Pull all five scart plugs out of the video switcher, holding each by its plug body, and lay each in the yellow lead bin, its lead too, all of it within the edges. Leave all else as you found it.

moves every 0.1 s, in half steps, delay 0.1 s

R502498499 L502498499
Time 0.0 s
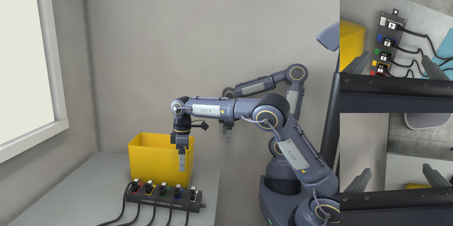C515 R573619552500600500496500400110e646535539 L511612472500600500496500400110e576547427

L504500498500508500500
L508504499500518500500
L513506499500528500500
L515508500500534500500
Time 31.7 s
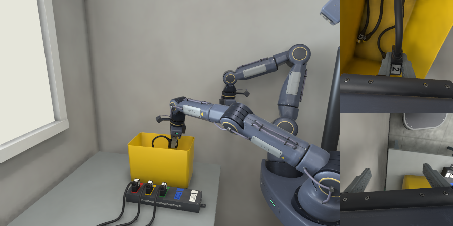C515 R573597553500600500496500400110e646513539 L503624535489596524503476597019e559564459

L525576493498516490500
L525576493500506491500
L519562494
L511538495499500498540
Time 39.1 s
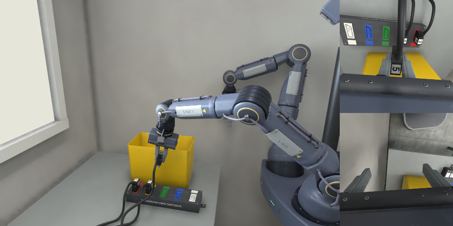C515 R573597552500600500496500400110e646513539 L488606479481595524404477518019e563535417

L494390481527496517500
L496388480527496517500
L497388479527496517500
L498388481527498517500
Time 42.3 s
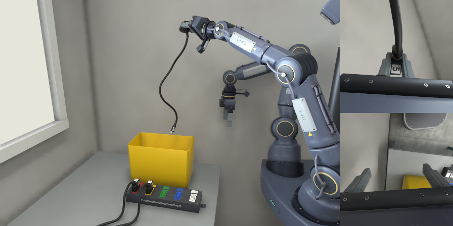C515 R573597553500600500496500400110e646513539 L517480544438487577439445442019e595517440

L510496518503500501500
hold
L504498500
hold
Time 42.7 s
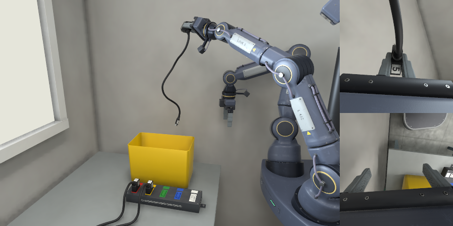C515 R573597553500600500496500400110e646513539 L518480548438486577439446442019e596518443

hold
hold
hold
hold
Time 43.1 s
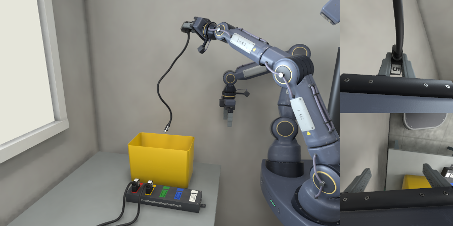C515 R573597553500600500496500400110e646513539 L518480548438486577439446442019e596518443

L504498494
hold
hold
hold
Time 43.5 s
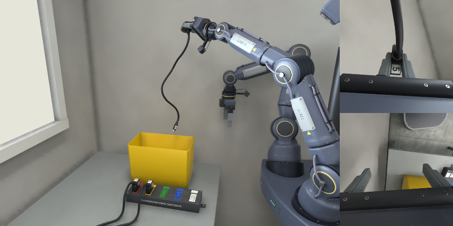C515 R573597553500600500496500400110e646513539 L518480548438486577439446442019e596518443

hold
L497524503494498496500
L492554508487498490500
L488580516483498486500
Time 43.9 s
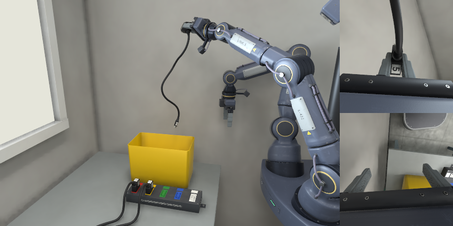C515 R573597553500600500496500400110e646513539 L518484549437490577439446443019e596518443

L485596520478500484500
L481606521474500481500
L479608518474498481500
L478608514474498481500
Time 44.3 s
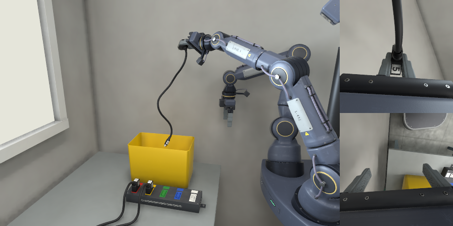C515 R573597553500600500496500400110e646513539 L513505554437512577432445452019e592521447

L476608510474498481500
L471608504474498481500
L472608497476500480500
L475608487473500479500
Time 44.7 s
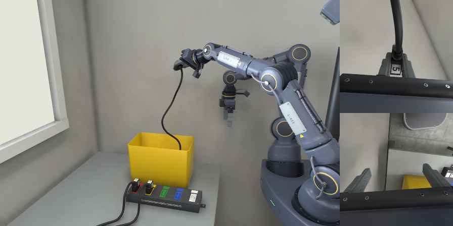C515 R573597553500600500496500400110e646513539 L507530556439535571424447462019e585527452

L481604482472500482500
L492588482473504492500
L502566484471512504500
L505554482468516507500
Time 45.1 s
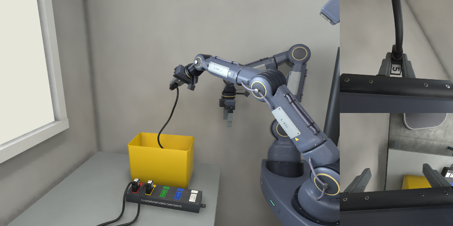C515 R573597553500600500496500400110e646513539 L503551553445555563419448474019e581531453

L506552484469518509500
L508550483469520509500
L506550480469522509500
L503548477471522508500
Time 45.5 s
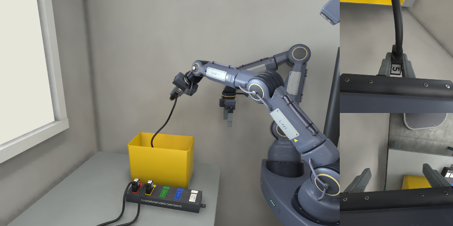C515 R573597553500600500496500400110e646513539 L504563550449565556421439500019e579533453

L503550477471522508500
L500550476473522508500
L498550475472522506500
L498548475472524506500
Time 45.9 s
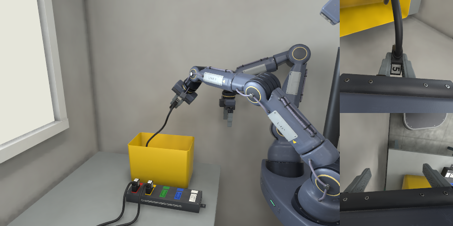C515 R573597553500600500496500400110e646513539 L504573546453573551426437523019e576534452

L497548477472526506500
L494548476474526505500
L492546477476526504500
L493548479476526504500
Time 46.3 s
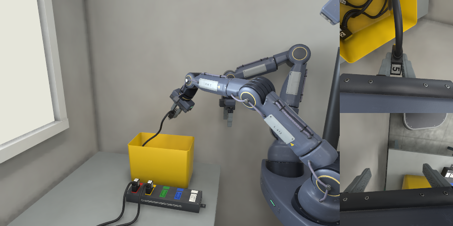C515 R573597553500600500496500400110e646513539 L502586541460582542438442553019e571539453

L495548483476526504500
L495548485476528500500
L494546485479528496500
L494550487481530497500
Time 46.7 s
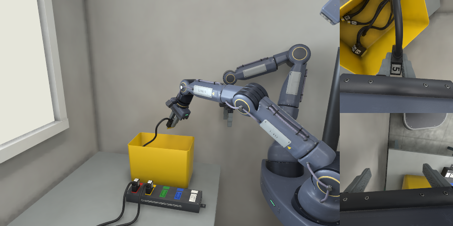C515 R573597553500600500496500400110e646513539 L500597538468588534451454574019e566547456

L498550490484532498500
L503550492484534498500
L506550493486534498500
L510550493488534499500
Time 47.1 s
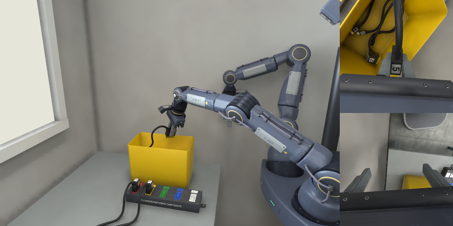C515 R573597553500600500496500400110e646513539 L499607536476592530468464588019e563554458

L515552494488534499500
L518552492489536496500
L519550494491536495500
L521556493491532495500
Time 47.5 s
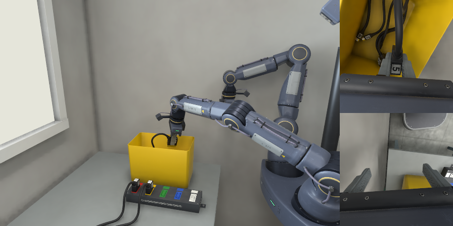C515 R573597553500600500496500400110e646513539 L502620535487596526496473596019e560562460

L523562492493528494500
L525572493496518491500
L525576493500506489500
L519560494
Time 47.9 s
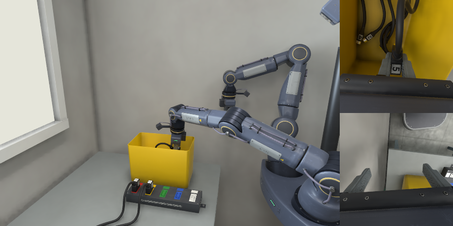C515 R573597553500600500496500400110e646513539 L506633534496597523511477597019e558567460

L511540495501500497540
L507520497500500500540
L503506497500500500540
L501498497500500500540
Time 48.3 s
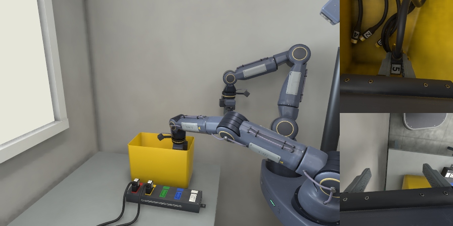C515 R573597553500600500496500400110e646513539 L509644534499597523511477597029e556570459

L501498497500500500530
hold
hold
hold
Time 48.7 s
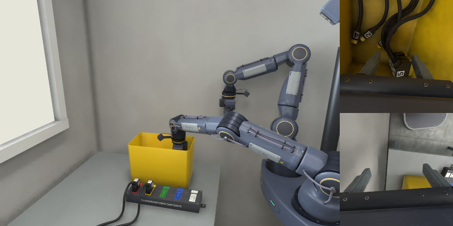C515 R573597553500600500496500400110e646513539 L509644534499597523511477597066e556570459

hold
L499464498
L497432499500498500500
L497426499500486500500
L497436499500474500500
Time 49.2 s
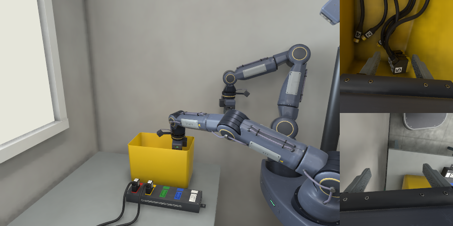C515 R573597553500600500496500400110e646513539 L508634534499597523509477597066e558566459

L497442497500466500500
L497448497502464499500
L496450495502462499500
L495452493501460497500
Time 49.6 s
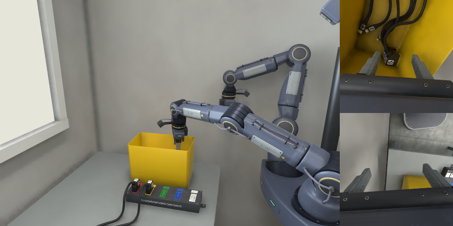C515 R573597553500600500496500400110e646513539 L507622534493597523484476596066e561560459

L496450491502462499500
L495452489502464499500
L495452485504462498500
L494454481504462500500
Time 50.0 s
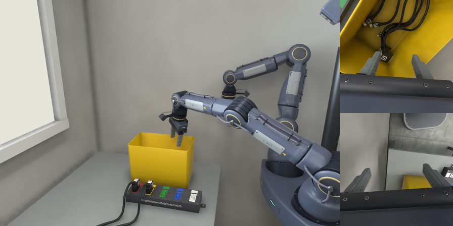C515 R573597553500600500496500400110e646513539 L505612532488597522456475586066e563554458

L494456476504462500500
L494460472506462499500
L493466464506462499500
L493472459506464499500
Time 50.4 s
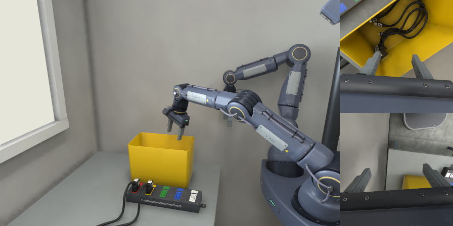C515 R573597553500600500496500400110e646513539 L503603527482596521433472569066e565546454

L493478455506462499500
L494484452506462499500
L493490450506464499500
L493494450509464500500
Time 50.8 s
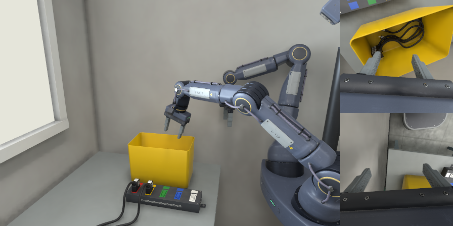C515 R573597553500600500496500400110e646513539 L501599517476595520417469546066e568538446

L493498449509462500500
L493500450509464500500
L493502450511464500500
L496504451511464500500
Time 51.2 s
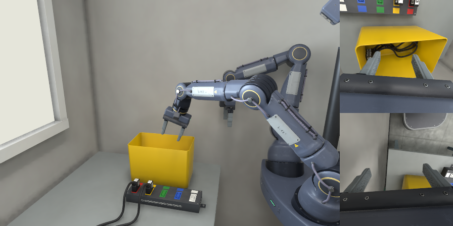C515 R573597553500600500496500400110e646513539 L499599507470593519408467518066e571532439

L493506450511464500500
L493508450511464500500
L492512453512464501500
L491514456512464501500
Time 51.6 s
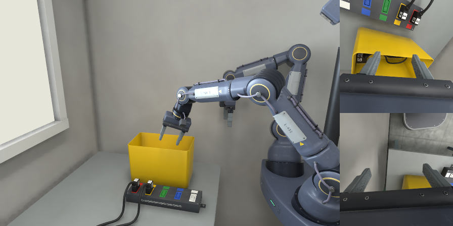C515 R573597553500600500496500400110e646513539 L497601498466592519406467493066e573528435

L490520458513464501500
L491526460513464501500
L491532465513464501500
L490534472516464502504
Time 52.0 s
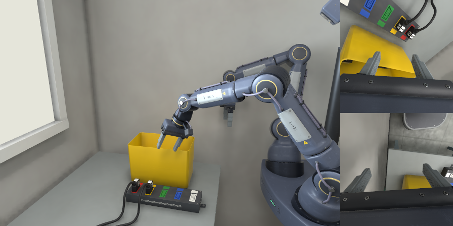C515 R573597553500600500496500400110e646513539 L495607488460590517414469460066e576526432

L490538478516466502500
L491542480516466502500
L492542486516466502500
L492542491516466502500
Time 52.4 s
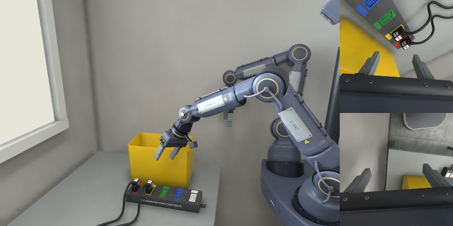C515 R573597553500600500496500400110e646513539 L492616484454587517428475435070e576527436

L490542493516466502500
L491544495516468502500
L490544498519468503500
L491544500521466502500
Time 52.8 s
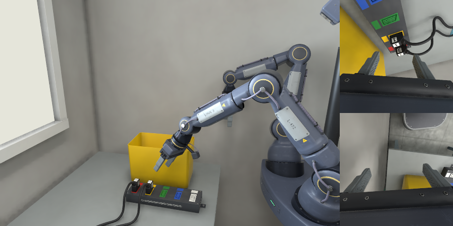C515 R573597553500600500496500400110e646513539 L489626483449585515447484417070e575531443

L493544499519468503500
L493542499519470503500
L494536501516474502500
L495530498512482501500
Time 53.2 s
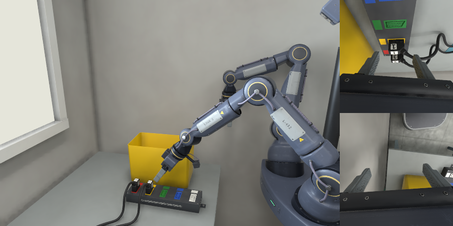C515 R573597553500600500496500400110e646513539 L487636483445582515469496405070e574536451

L497518499507490501500
hold
hold
hold
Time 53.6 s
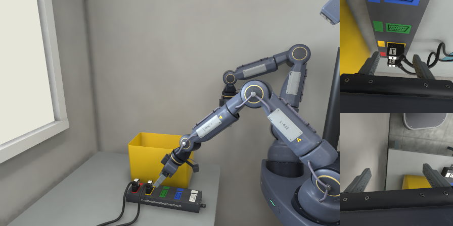C515 R573597553500600500496500400110e646513539 L486639483443581515475500403070e573538453

hold
hold
L503498501
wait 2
L501500497
hold
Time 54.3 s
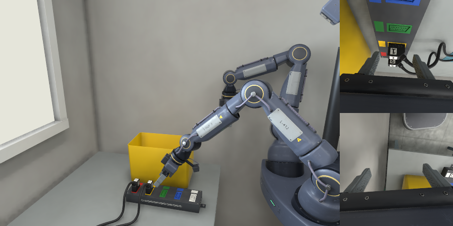C515 R573597553500600500496500400110e646513539 L487639484443581515475500403070e573538453

L495508498
L481526502
L473538503
L471542504
